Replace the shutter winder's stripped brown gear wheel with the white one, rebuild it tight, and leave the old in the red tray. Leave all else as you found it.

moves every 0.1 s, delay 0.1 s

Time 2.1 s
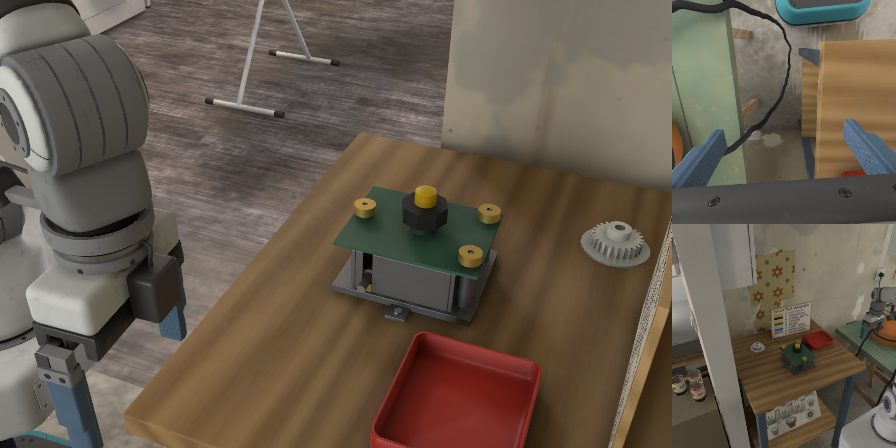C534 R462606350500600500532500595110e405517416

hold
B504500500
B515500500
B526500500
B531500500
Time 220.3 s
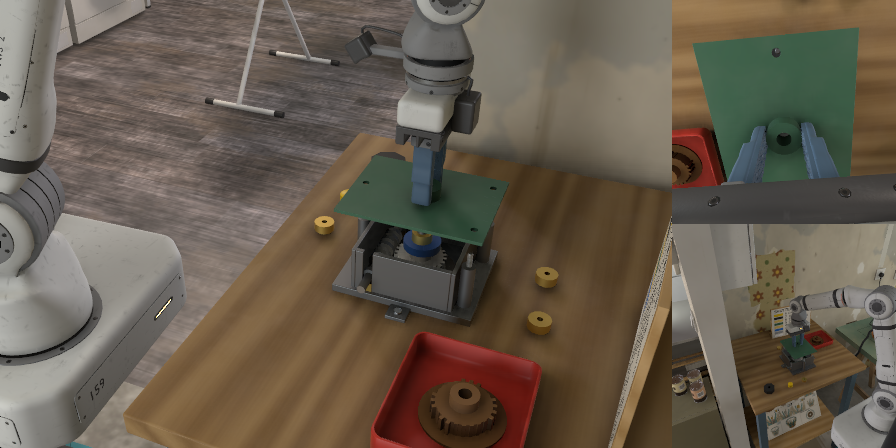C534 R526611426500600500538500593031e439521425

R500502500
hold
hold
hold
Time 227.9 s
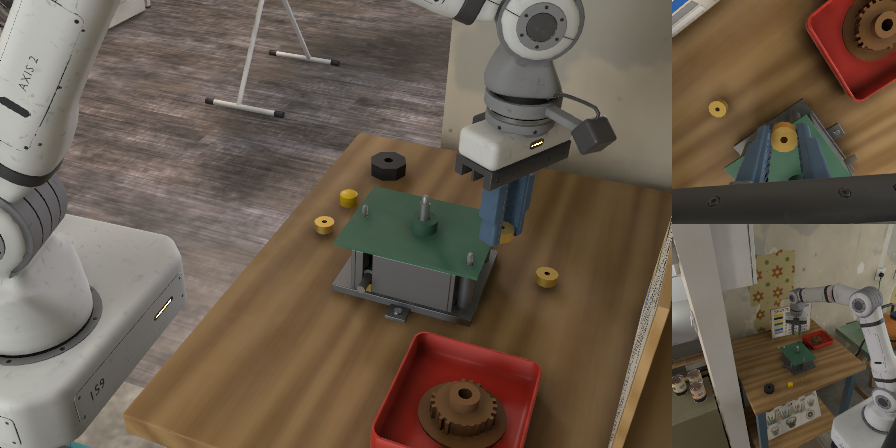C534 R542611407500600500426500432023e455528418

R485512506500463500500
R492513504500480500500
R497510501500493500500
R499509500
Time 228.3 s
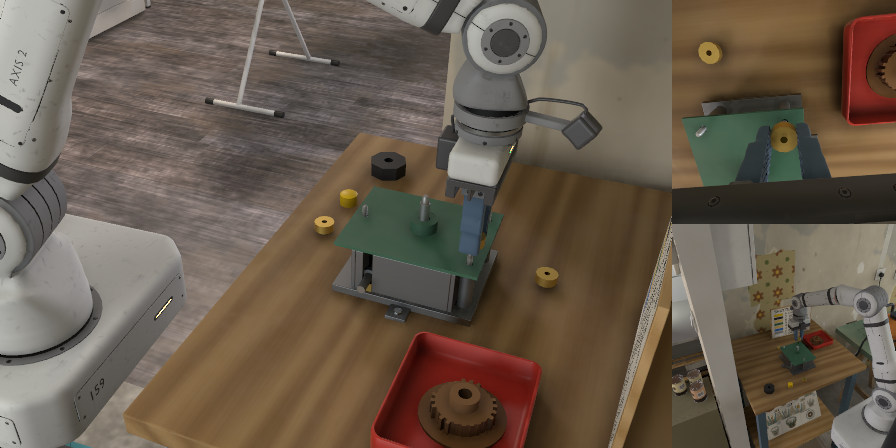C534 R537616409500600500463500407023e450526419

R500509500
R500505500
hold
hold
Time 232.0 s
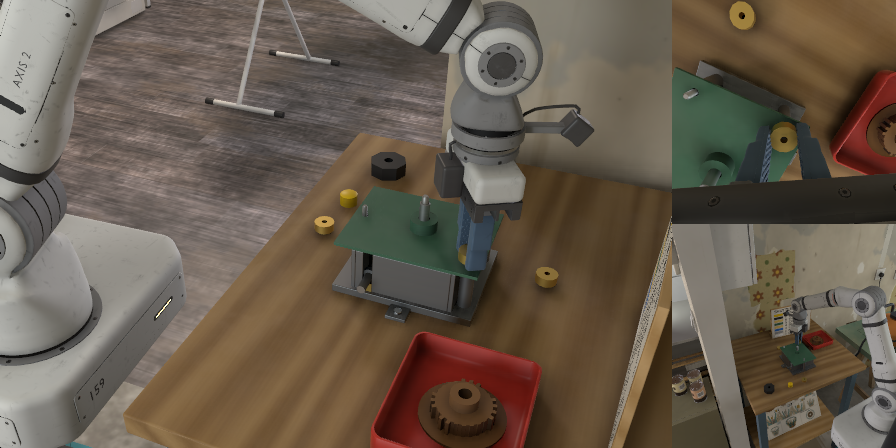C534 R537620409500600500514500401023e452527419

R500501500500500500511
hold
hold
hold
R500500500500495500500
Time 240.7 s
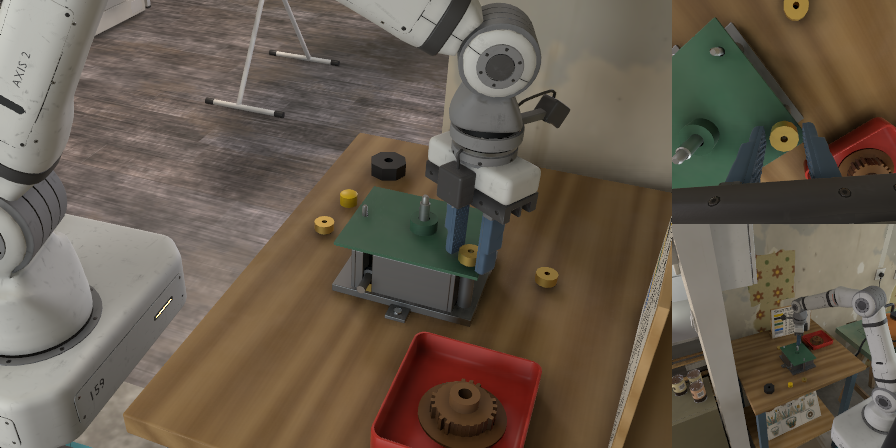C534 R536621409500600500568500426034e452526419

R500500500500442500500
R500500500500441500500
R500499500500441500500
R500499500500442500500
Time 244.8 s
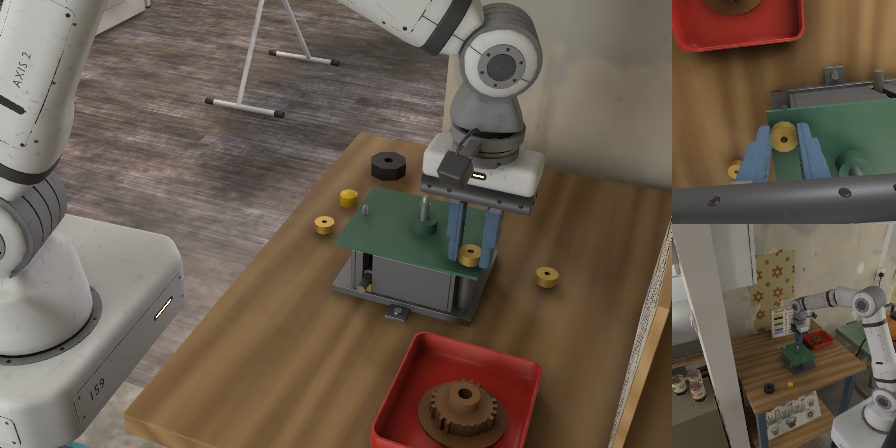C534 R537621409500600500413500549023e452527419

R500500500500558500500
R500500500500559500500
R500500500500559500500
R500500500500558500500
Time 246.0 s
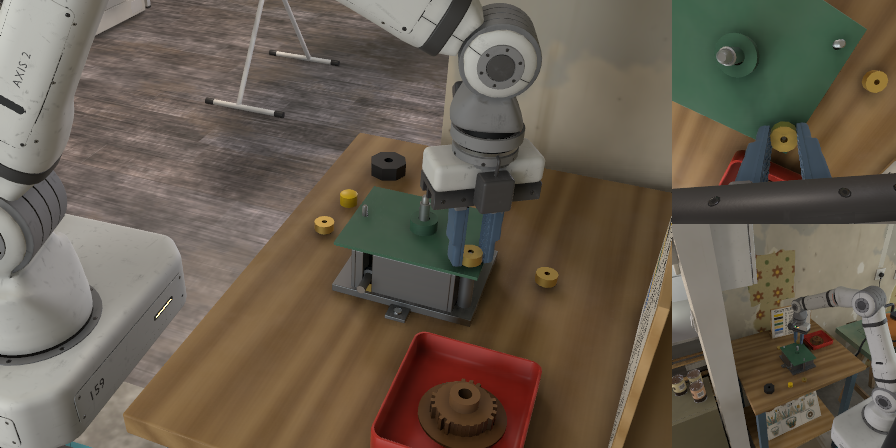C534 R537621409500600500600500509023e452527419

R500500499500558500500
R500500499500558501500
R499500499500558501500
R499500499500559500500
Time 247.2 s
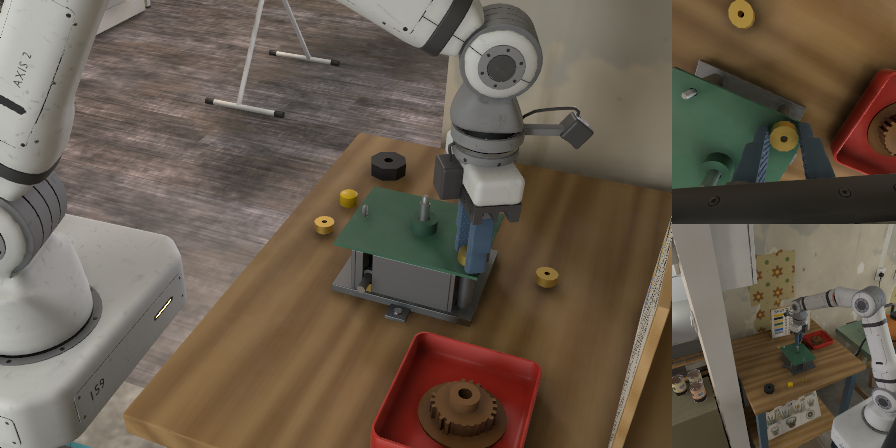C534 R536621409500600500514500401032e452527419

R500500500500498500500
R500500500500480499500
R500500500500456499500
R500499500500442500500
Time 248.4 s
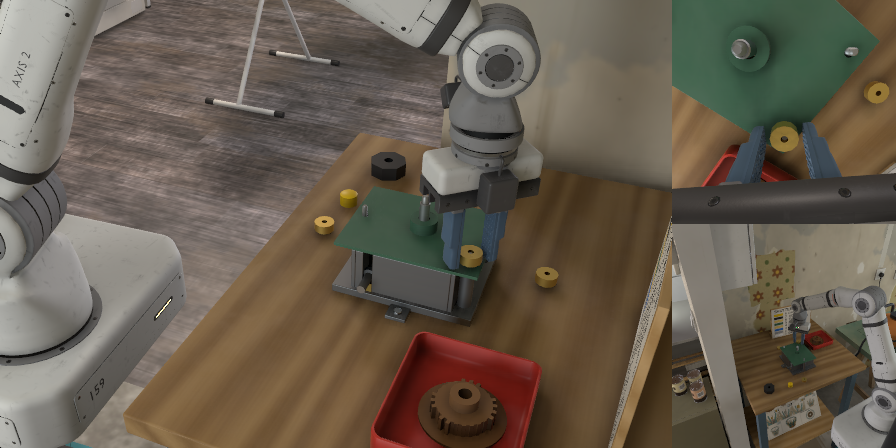C534 R537621409500600500590500543034e452526419

R499499500500438501500
R500500500500438500500
R500500500501440500500
R500500500500458500500
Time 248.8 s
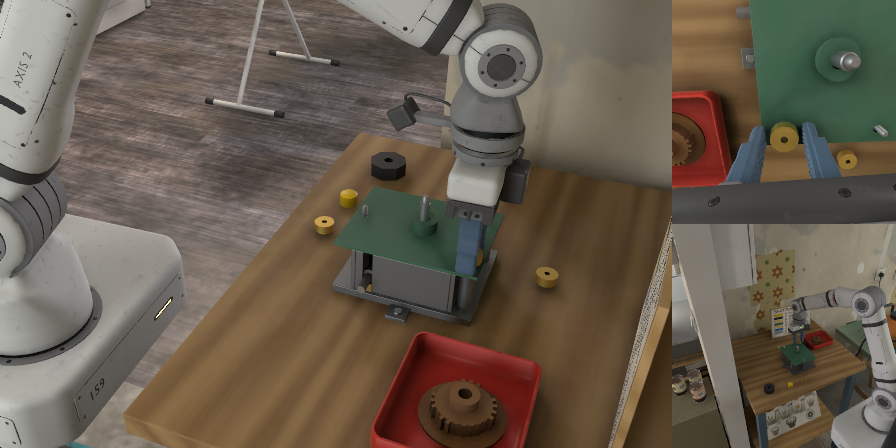C534 R537621409500600500512500599034e452527419

R500500500500482500500
hold
R500499500500500500500
R500500500500500500466
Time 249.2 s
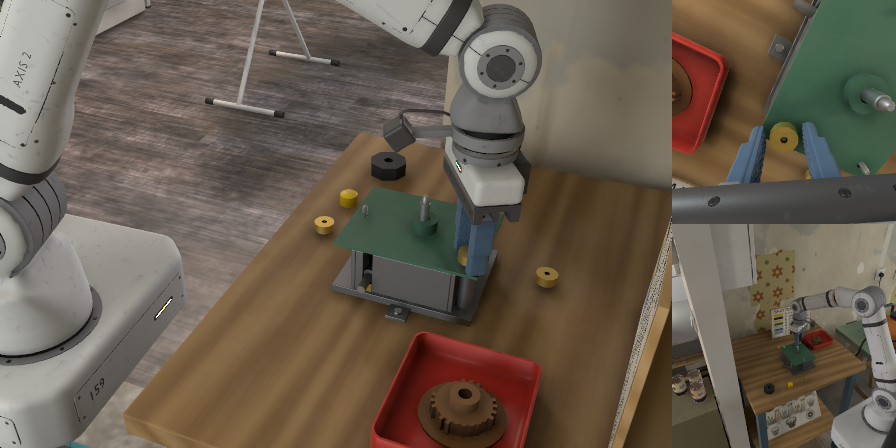C534 R537621409500600500486500599034e452527419

hold
hold
hold
R500499500500501500500
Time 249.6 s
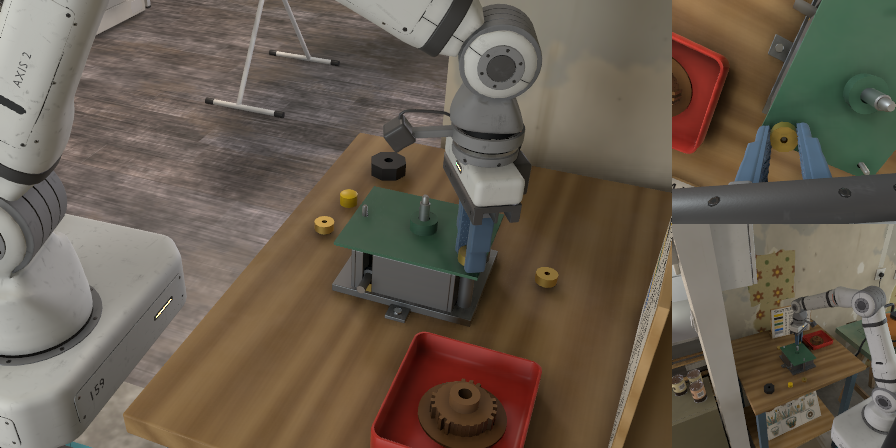C534 R537621409500600500485500599023e452527419

R500499500500517500500
R500499500500536500500
R500499500500547500500
R500499500500550500500
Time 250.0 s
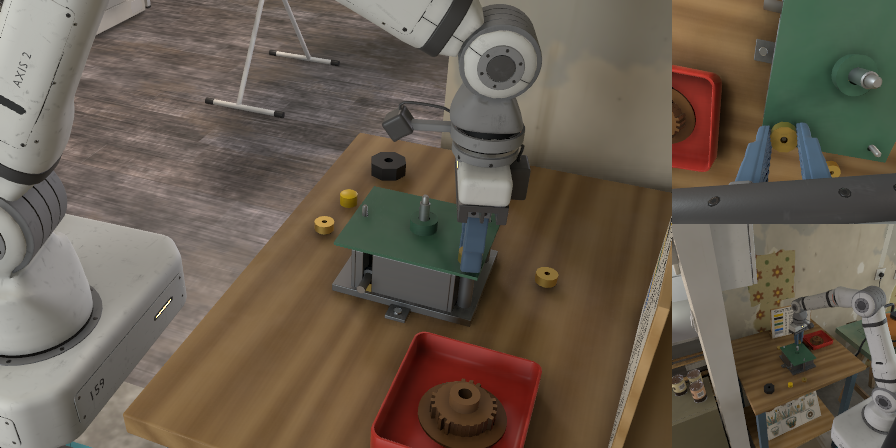C534 R537621409500600500519500598023e452527419

R500499500500551500500
R500499500500551500500
R500499499500551500500
R500499499500550500500
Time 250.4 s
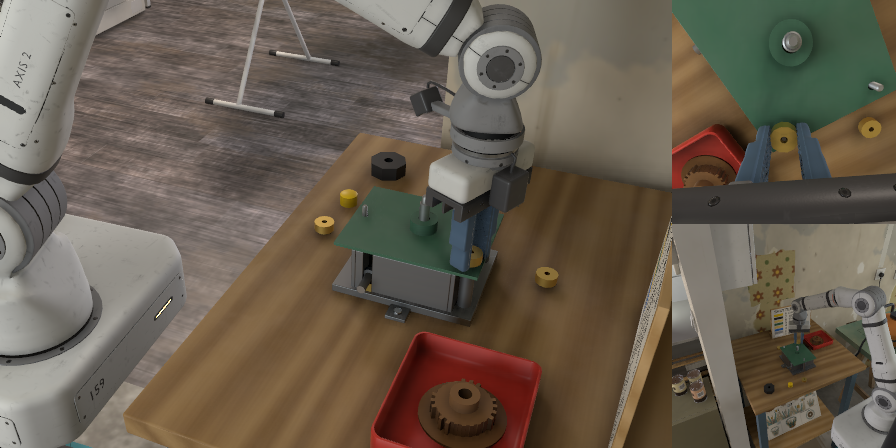C534 R537621409500600500580500560023e452527419

R500499499500550500500
R500499499500550500500
R500499499500538500500
R500499499500523500500
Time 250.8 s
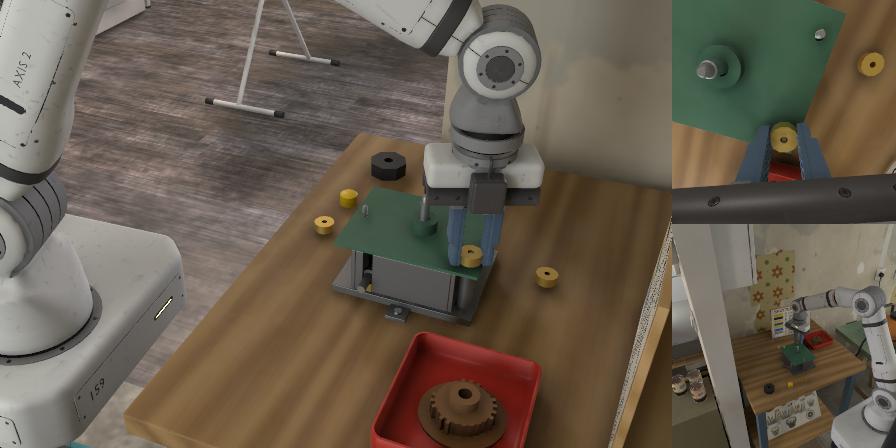C534 R537621409500600500600500493023e452527419

R500499499500513500500
R500499499500511500500
R500499499500511500500
R500499499500511500500
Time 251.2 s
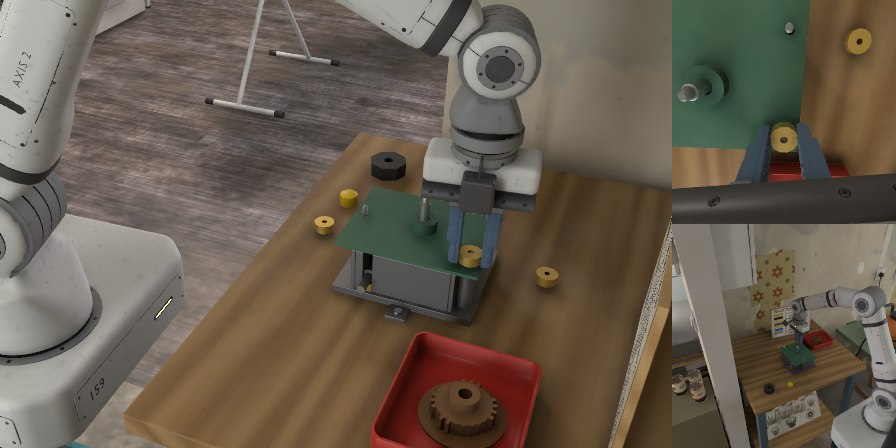C534 R537621409500600500596500471023e452527419

R500499499500510500500
R500499499500510500500
R500499499500509501500
R500499499499506501500
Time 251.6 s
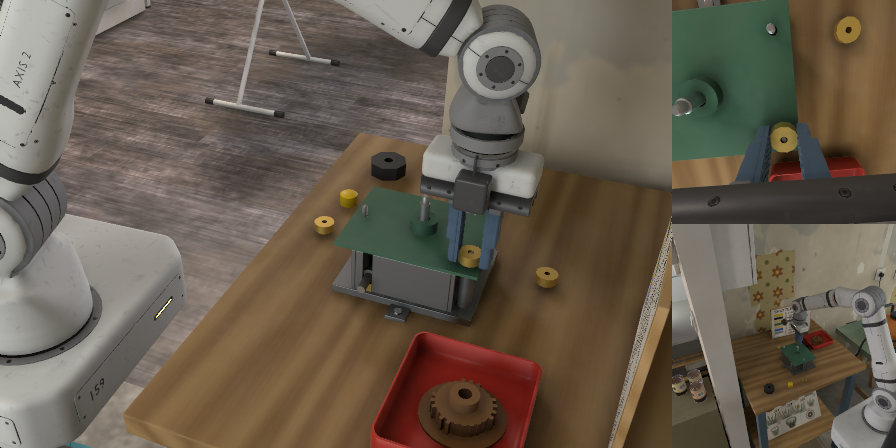C534 R537621409500600500591500459023e452527419

R500499499499504500500
R500500500500499500500
hold
hold
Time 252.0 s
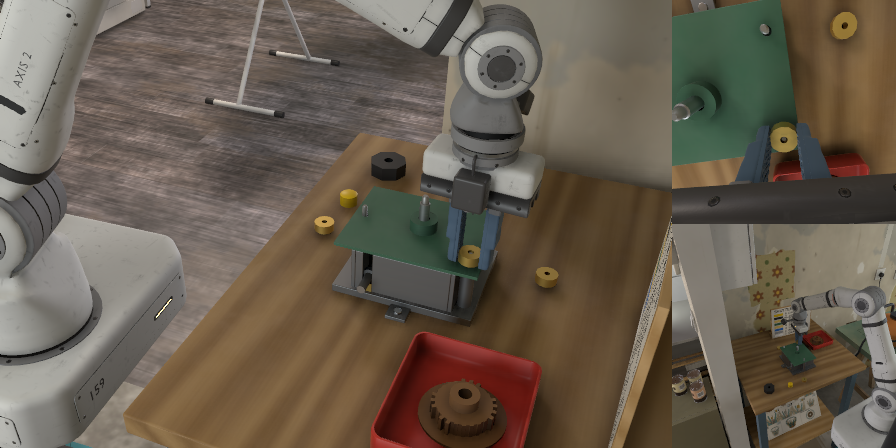C534 R537621409500600500590500456023e452527419

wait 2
R500500500501499500519
hold
R500500500500499500500
hold
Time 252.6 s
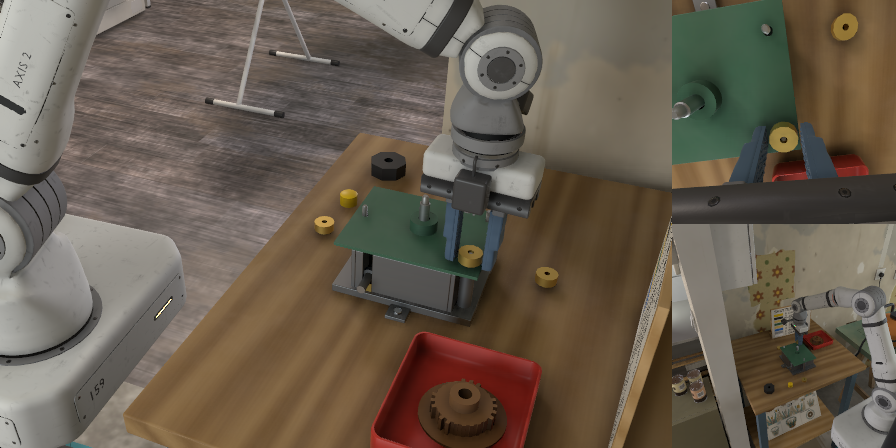C534 R537621409500600501590500457039e452527419

hold
hold
R500495500
R500487500
R507481503500488500500
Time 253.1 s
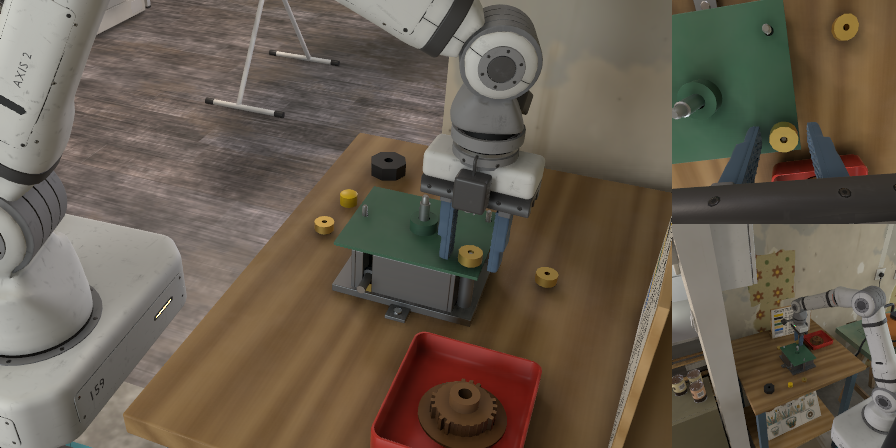C534 R537621409500600500590500457042e452527419

R519480509500468500500
R531486514500452500500
R538493517500447500500
R540500518501446500500
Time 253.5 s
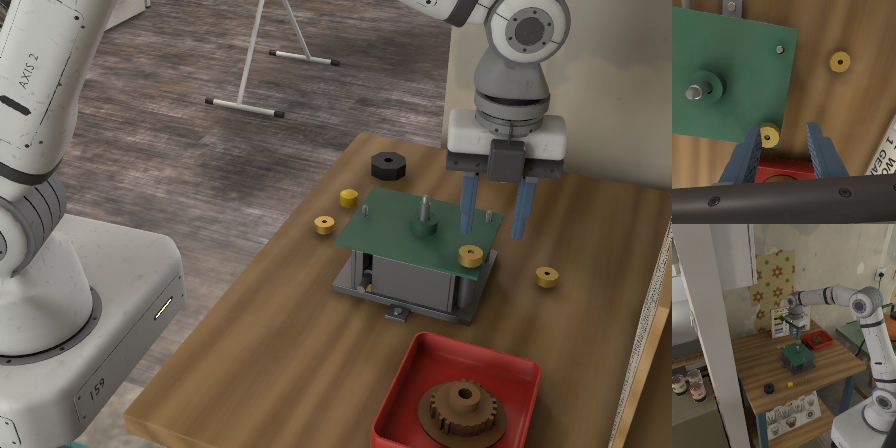C534 R544613413500600500600500496042e456528420

R540505519501446500500
R534514516500446500500
R523527511500446499500
R512535506501456499500
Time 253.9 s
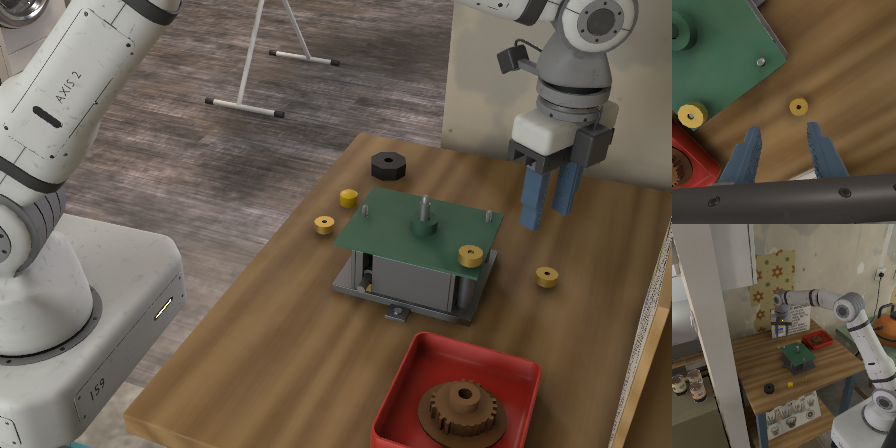C534 R560615420499600500574501568042e470538423

R504535502500473500500
R501525500500487500500
R500512500
hold
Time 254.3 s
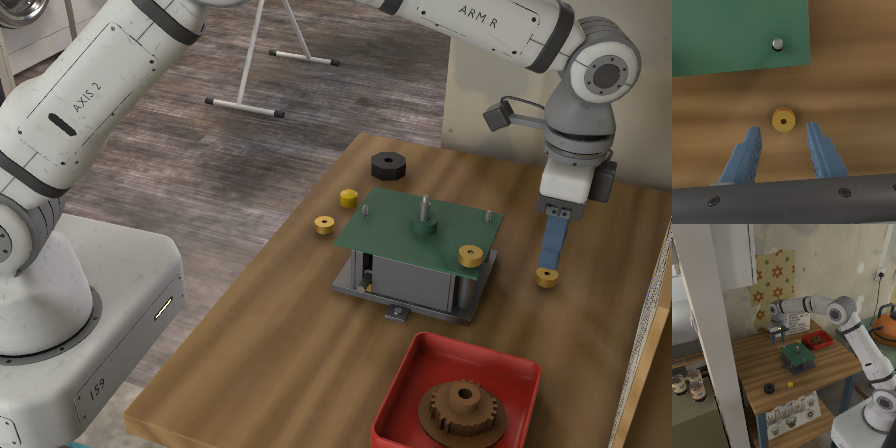C534 R563629422499600500537500593042e475543423

hold
hold
R499510500
R499519500500501499500
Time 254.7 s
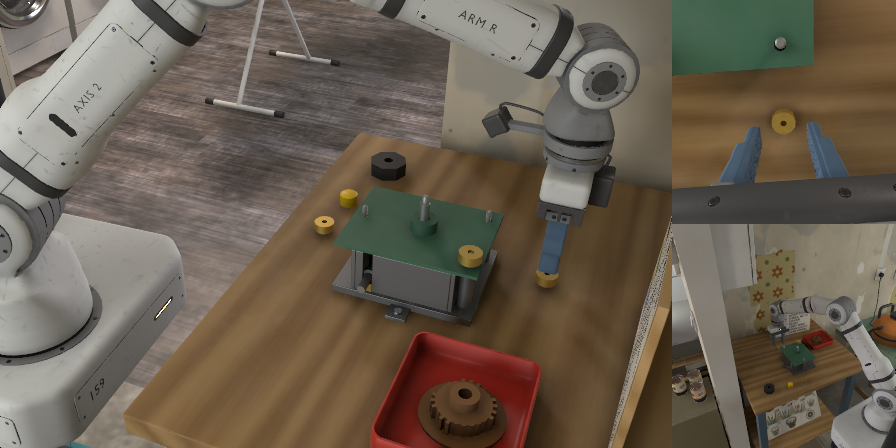C534 R563629422499600500536500593042e475543423

R499522500
R499516500
R500509500
hold
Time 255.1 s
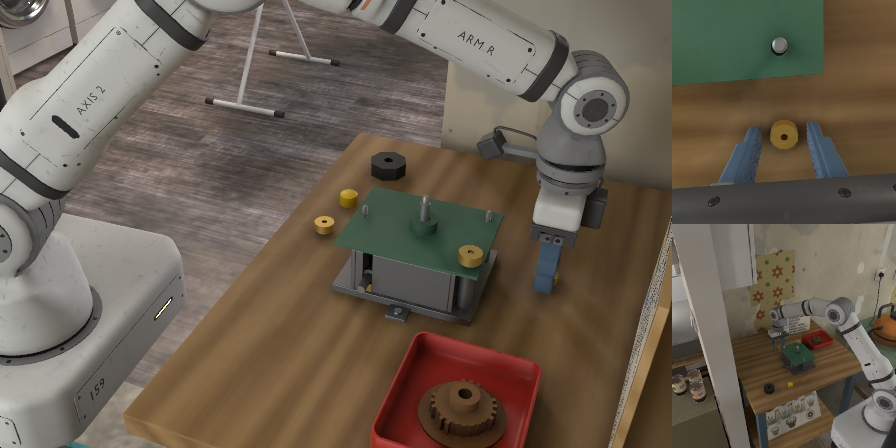C534 R563637422500600500537500593042e477544423

hold
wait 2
R500499500500500500460
R499499500500500500460
R499500500500500500460
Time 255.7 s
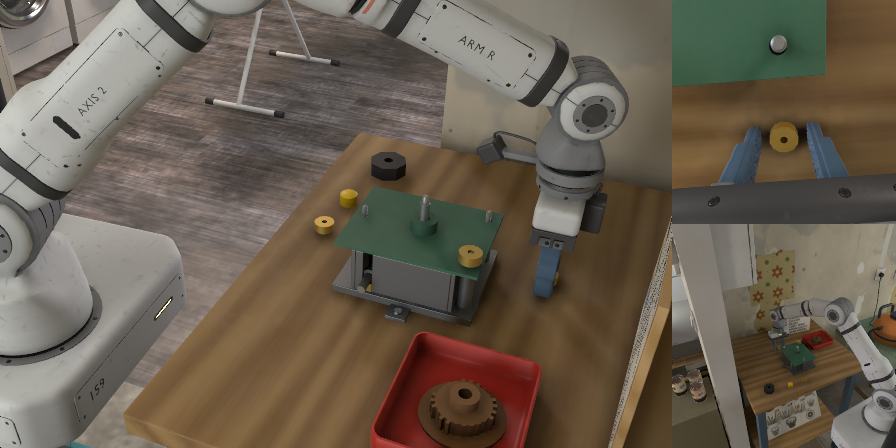C534 R563638422500600500537500593038e477544423

R500500500500500500467
hold
hold
hold
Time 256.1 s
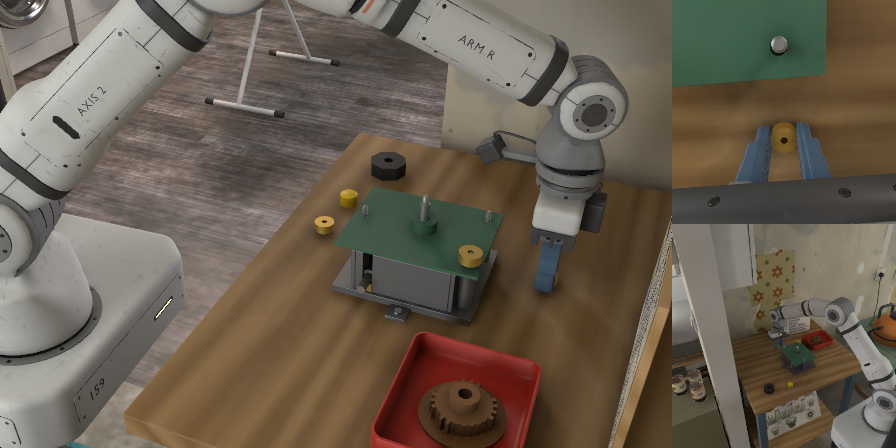C534 R563638422500600500537500593023e477545423

hold
R500494500
R500487500500498500500
R500481500500486500500
R499478500500471500500
R500478500500457500500
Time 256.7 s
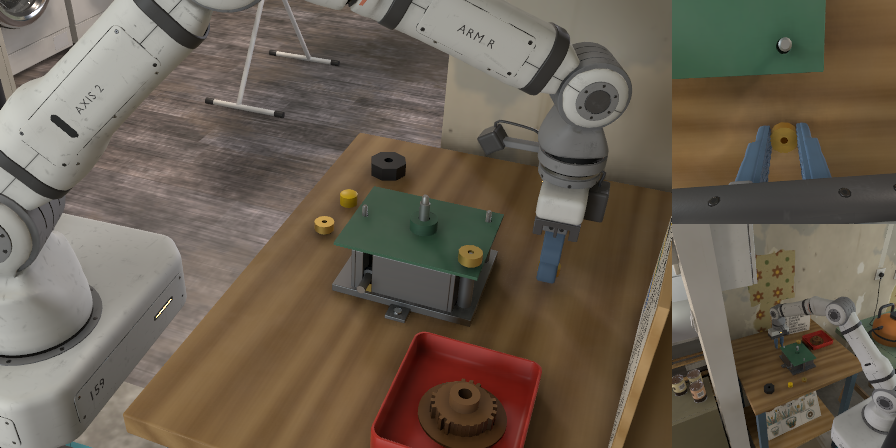C534 R563633422500600500530500595023e476543423

R500477500500449500500
R499478500500445500500
R499479500500444500500
R499478501500444500500
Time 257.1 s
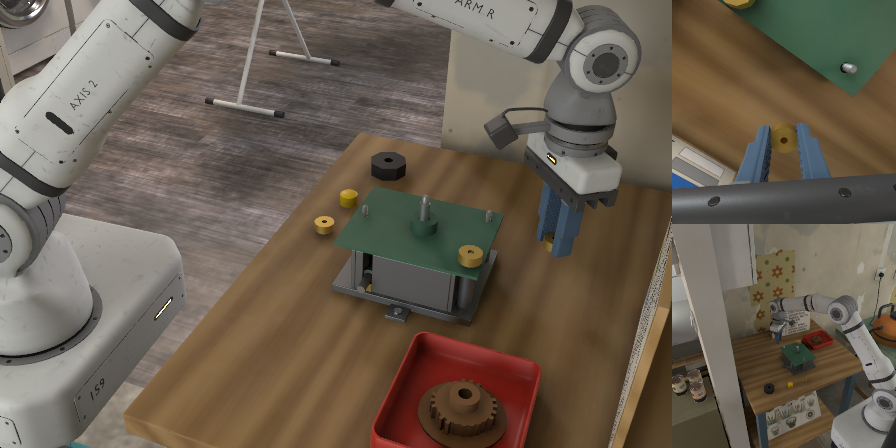C534 R563624422500600500462500592023e473541423

R498479501500444500500
R494480503500444500500
R490483505500444500500
R486487507500444500500
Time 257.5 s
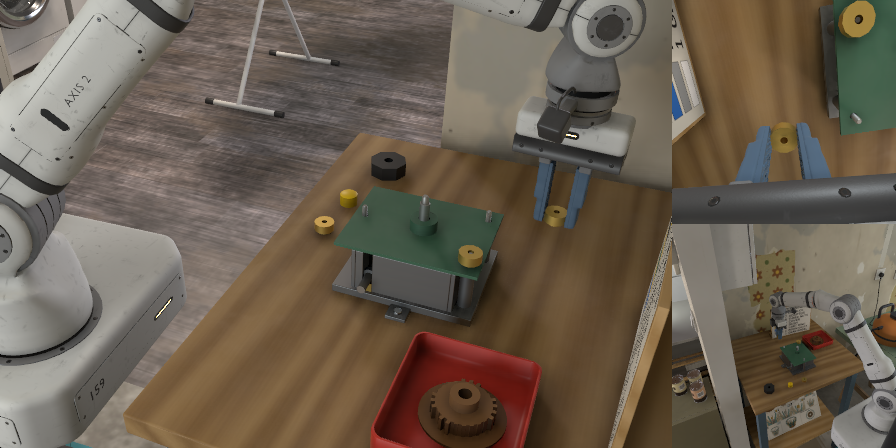C534 R561615422500600500407500536023e471539424

R483491508500444500500
R481494509500444500500
R480497510500444500500
R480499510500444500500
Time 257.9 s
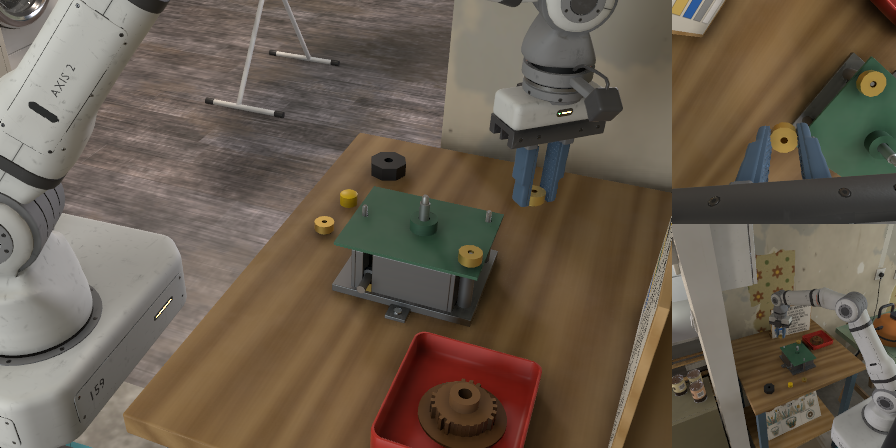C534 R555611425500600500410500457023e464534425

R481502509501446501500
R484507507501456501500
R488512506500468500500
R493513504500482500500
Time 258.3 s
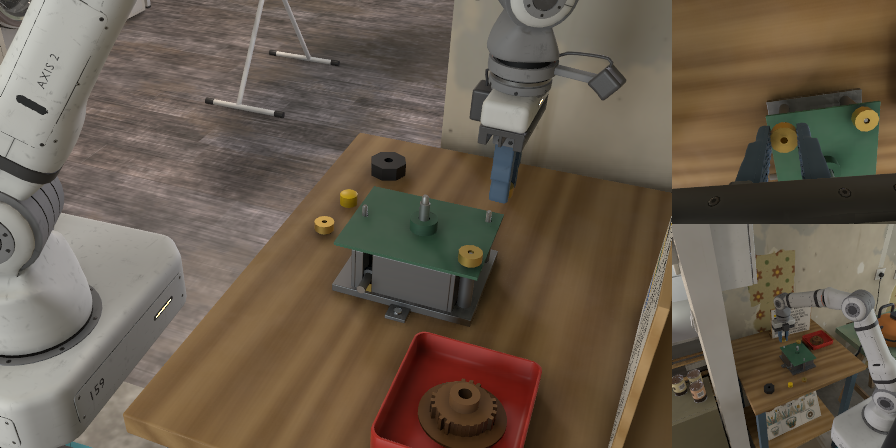C534 R547612429500600500463500407023e458530426

R497510501
R500509500
R500508500
R500505500
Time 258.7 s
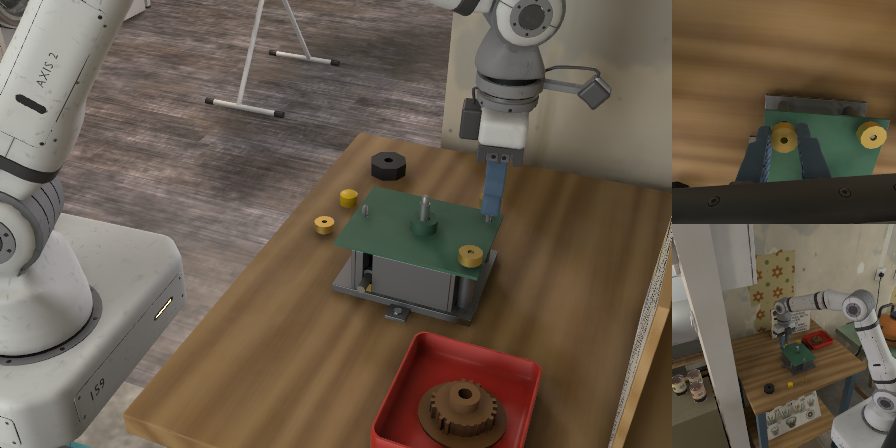C534 R545617430500600500478500402023e458530427

hold
hold
hold
R500503500
R500506500500504500500
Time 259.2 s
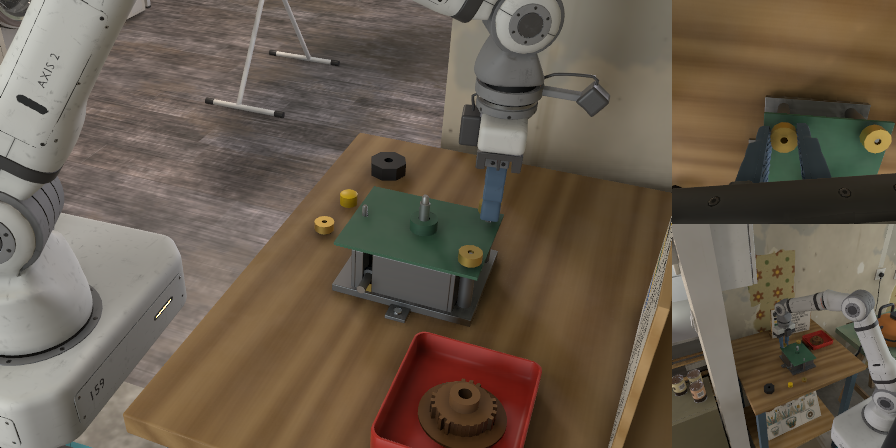C534 R545619430500600500478500402023e458530427

R500506500500524500500
R499502500500547500500
R499501499500559500500
R499501499499561500500
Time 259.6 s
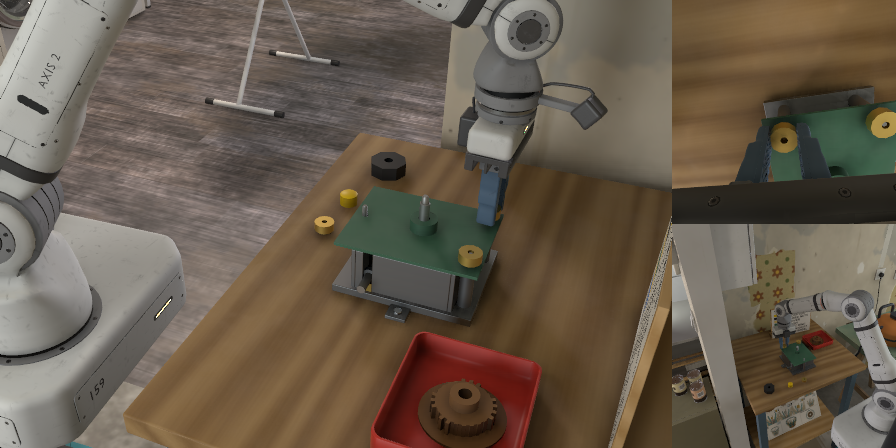C534 R545620430500600500447500415023e459530427

R499501499499561500500
R499501500499561500500
R499501500500561500500
R499501500500561500500
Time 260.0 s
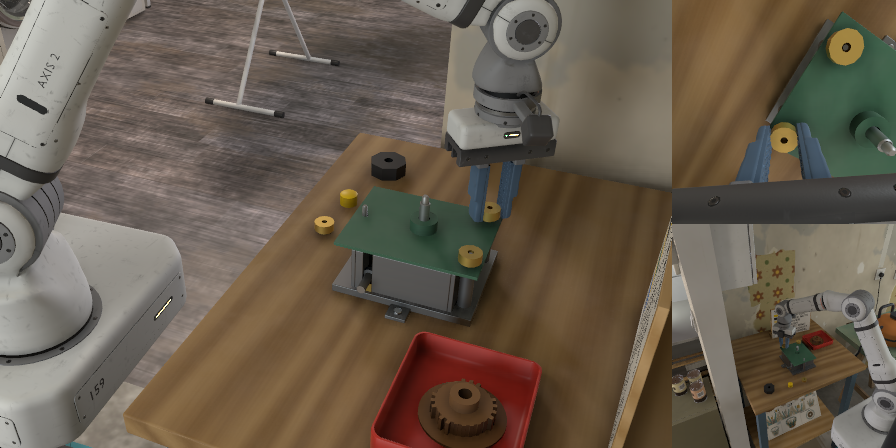C534 R545620430500600500401500487023e458530427

R499501500500561501500
R499501500500561501500
R499501500500562501500
R499501500500562501500
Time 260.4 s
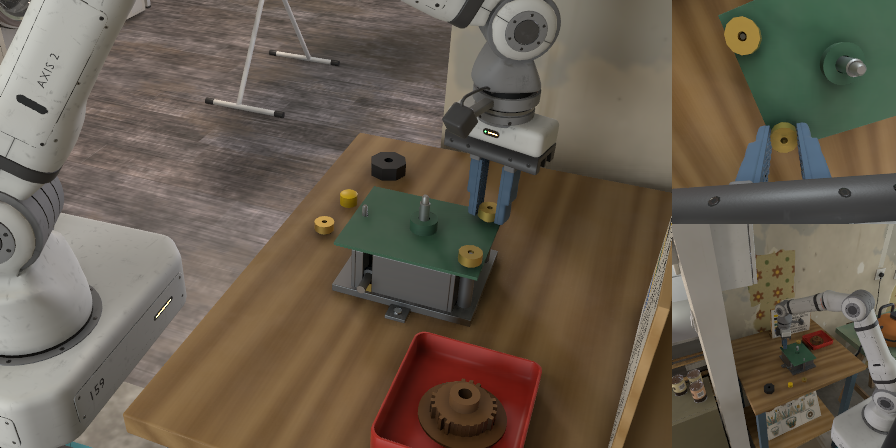C534 R545620430500600500435500576023e458530427

R499501500500561501500
R499501501500561501500
R499501501500561501500
R500501500500561501500
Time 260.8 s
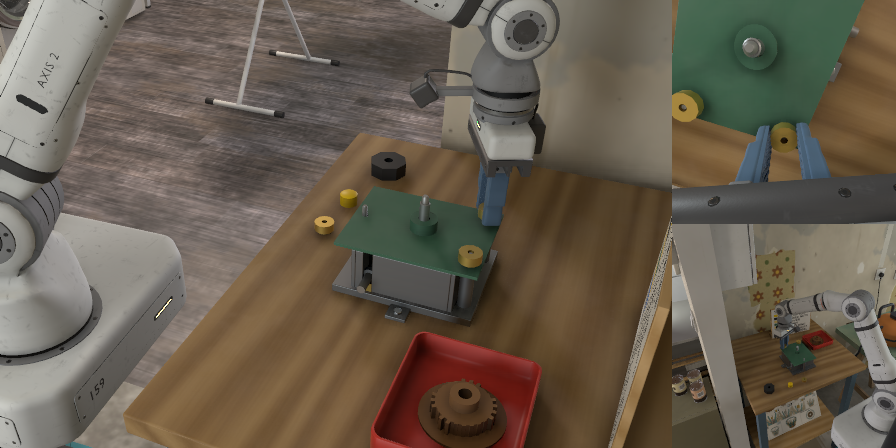C534 R545620430500600500507500600023e458530427

R500501500500561501500
R500501500500562501500
R500501500500562500500
R500501500500561500500
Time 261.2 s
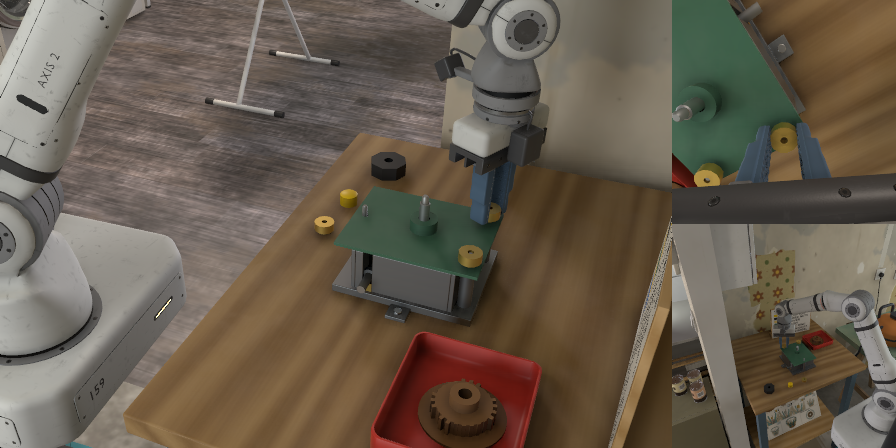C534 R545620430500600500582500557023e458530427

R500501500500561501500
R500501500500561500500
R500501500500561500500
R500501499500561501500
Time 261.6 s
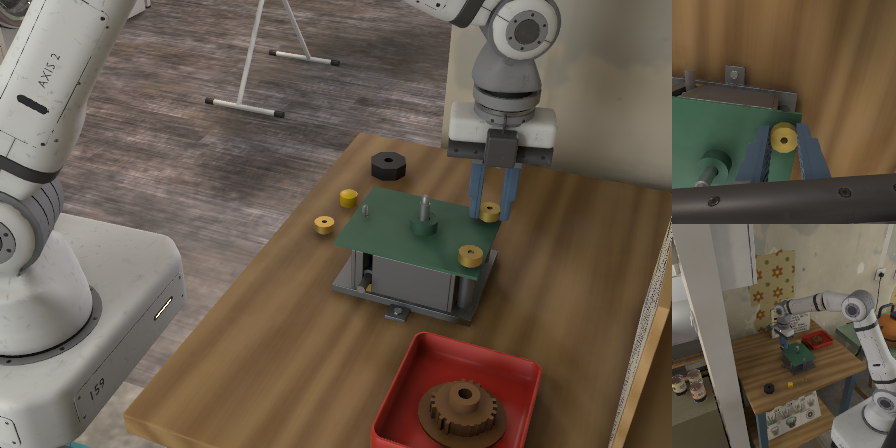C534 R545620430500600500596500473023e458530427

R500501499500561500500
R500501499500557500500
R500501499500537501500
R499501499500515500500
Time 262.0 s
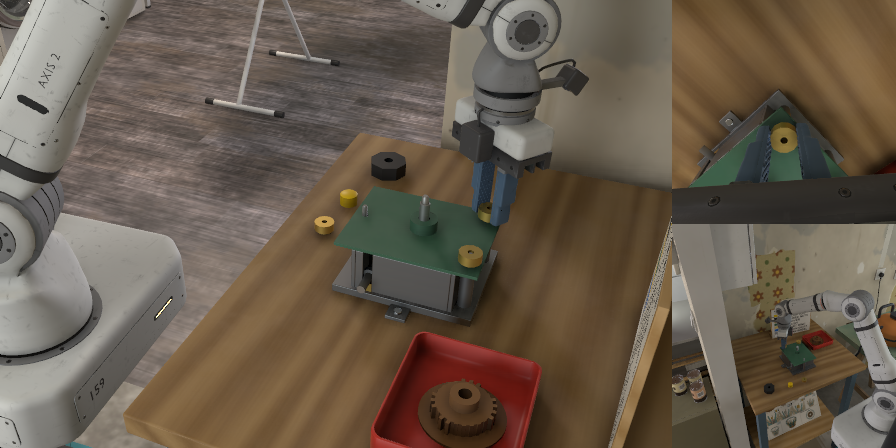C534 R546620430500600500542500409023e459530427

hold
hold
R500499500500500500500
hold
hold
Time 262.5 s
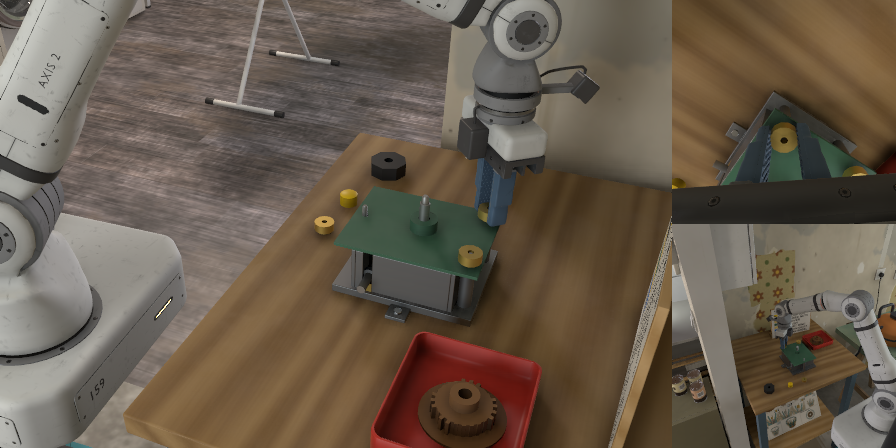C534 R546620430500600500529500404023e458530427

hold
R500500500500499500511
hold
R500500500500500500500
hold
R499499500500498500500
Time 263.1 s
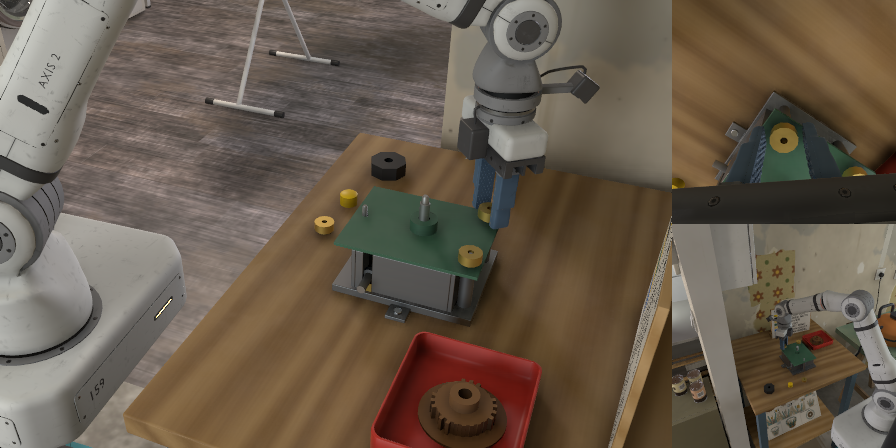C534 R546620430500600500530500404034e459530427

R499500500500480500500
R499501500500458500500
R499501500500446500500
R499500500500442500500
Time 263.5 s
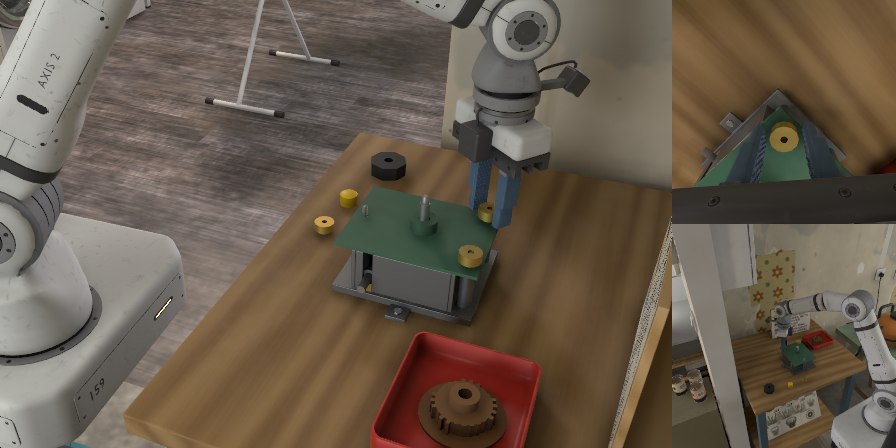C534 R545621430500600500556500417034e458530427

R500499500500442500500
R500500500500442500500
R500500500500442500500
R500500500500441500500
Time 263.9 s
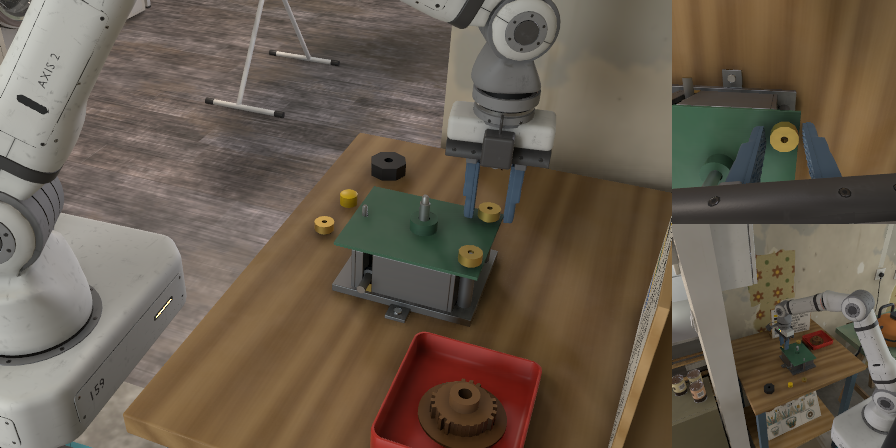C534 R545621430500600500599500486034e458530427

R500499500500441500500
R500500500500442500500
R500500500500442500500
R500500500500442501500
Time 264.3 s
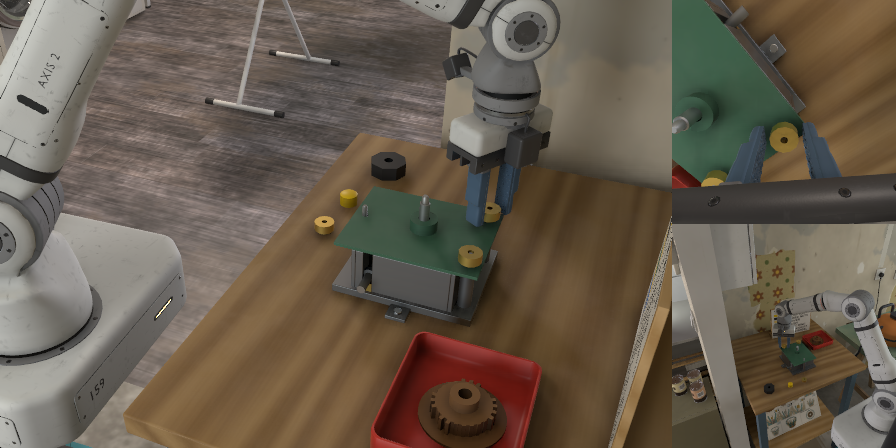C534 R545621430500600500576500565034e458530427

R500499500500441501500
R500500500500441500500
R499500500500442500500
R499500500500442500500
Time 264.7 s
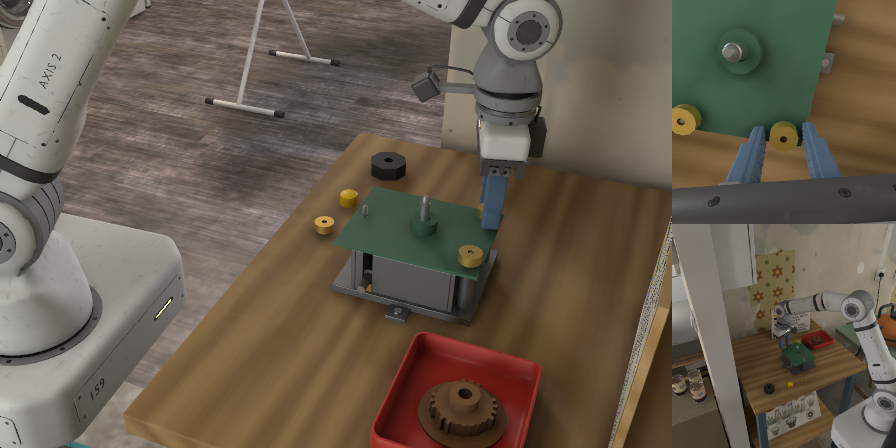C534 R545621430500600500502500600034e459530427

R500499500500442500500
R500499500500442500500
R500500500500441500500
R500500500500441500500
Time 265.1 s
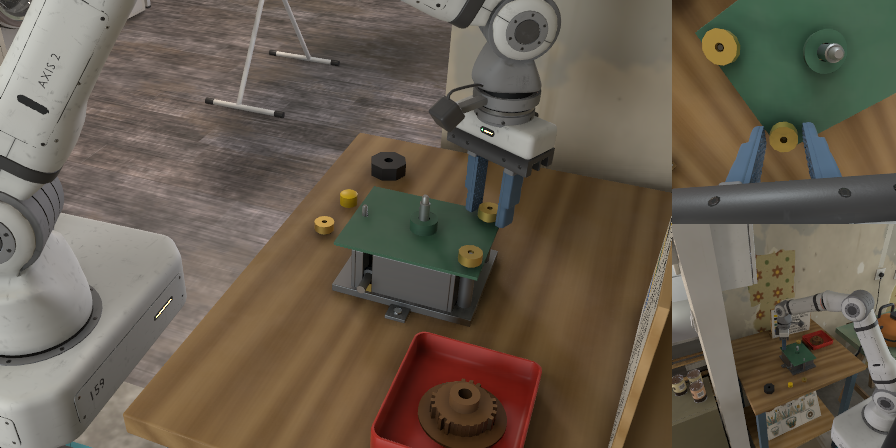C534 R545620430500600500427500568034e458530427

R500500500500442500500
R500499500500442500500
R500500500500442500500
R500500500500442500500
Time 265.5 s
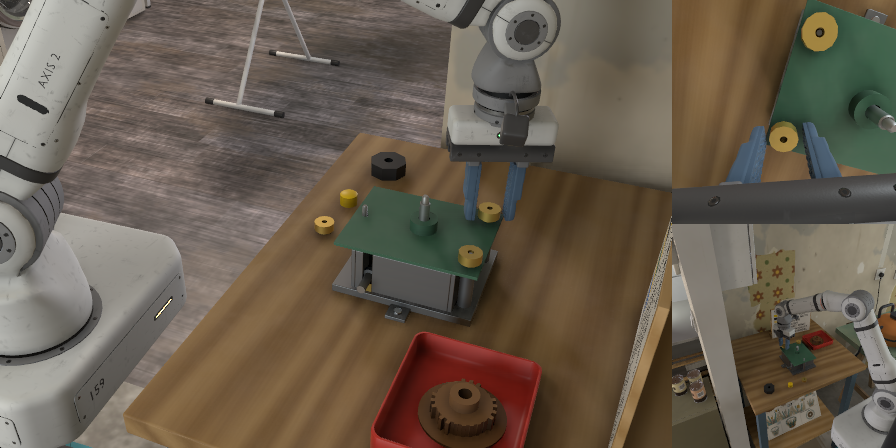C534 R545620430500600500401500490034e458530427

R499500500500441500500
R500499500501443500500
R500499500500461500500
R500500499500483500500
